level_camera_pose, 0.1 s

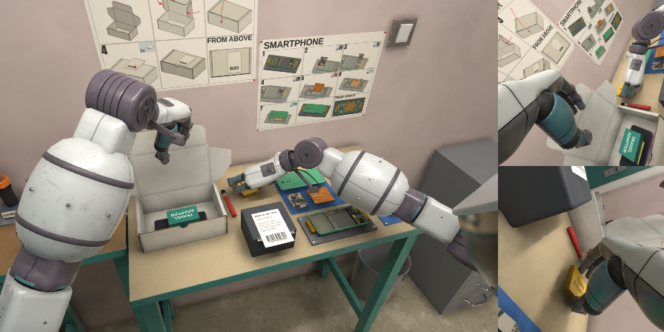R 8 688 788, -34 76 55, -90 -9 -42, 51, tips 21 23 153, 30 95 155, 6 94 155. L -171 436 631, -15 96 25, -35 18 -92, 45, tips 22 -24 153, 30 -89 155, 6 -89 155. Base. Camera 712, 1 61 79, 100 -2 0
R502672447466576555410491458051t500500500i500500500m500500500 L457609408485596525465518408045t500500500i500500500m500500500 B500500500

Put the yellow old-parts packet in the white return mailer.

R502672447466576555410491458036t501517497i500490498m500496499 L456602412482597517494516401030t500490500i500505500m500506500
